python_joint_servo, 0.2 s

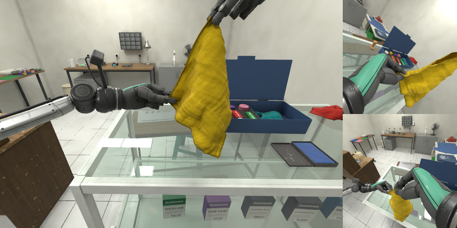R joints 130 47 -81 86 -68 73 -122, 496 -91 392, -4 63 -78, 100 8 0, 0, tips 14 37 125, 23 49 125, 7 49 126, -10 43 56, -22 42 51. L joints 87 51 -77 99 136 -25 34, 533 -4 201, -24 -95 -18, -97 24 0, 0, tips 14 -39 125, 24 -48 125, 5 -51 126, -10 -41 57, -22 -42 51. Torso joints 288. Base. Head 0 23. Camera 130 0 366, 89 0 -46, 0 -100 0
right.servo_j([2.274, 0.816, -1.415, 1.497, -1.193, 1.279, -2.134])
right.gripper.move(0.000)
right.move_thumb(0.014, 0.037, 0.125)
right.move_index(0.023, 0.049, 0.125)
right.move_middle(0.007, 0.049, 0.126)
right.move_ring(-0.010, 0.043, 0.056)
right.move_little(-0.022, 0.042, 0.051)
left.servo_j([1.517, 0.891, -1.343, 1.736, 2.375, -0.439, 0.591])
left.gripper.move(0.000)
left.move_thumb(0.014, -0.039, 0.125)
left.move_index(0.024, -0.048, 0.125)
left.move_middle(0.005, -0.051, 0.126)
left.move_ring(-0.010, -0.041, 0.057)
left.move_little(-0.022, -0.042, 0.051)
torso.move(0.288)
base.move(0.000, 0.000, 0.000)
head.move(-0.002, 0.402)

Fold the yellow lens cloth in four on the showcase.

right.servo_j([2.258, 0.832, -1.417, 1.519, -1.200, 1.253, -2.121])
right.move_thumb(0.017, 0.056, 0.118)
right.move_index(0.021, 0.041, 0.122)
right.move_middle(0.005, 0.041, 0.122)
right.move_ring(-0.011, 0.043, 0.055)
right.move_little(-0.021, 0.041, 0.052)
left.servo_j([1.598, 0.925, -1.392, 1.741, 2.314, -0.478, 0.660])
left.move_thumb(0.017, -0.056, 0.120)
left.move_index(0.022, -0.041, 0.122)
left.move_middle(0.005, -0.042, 0.122)
left.move_ring(-0.010, -0.043, 0.056)
left.move_little(-0.021, -0.042, 0.051)
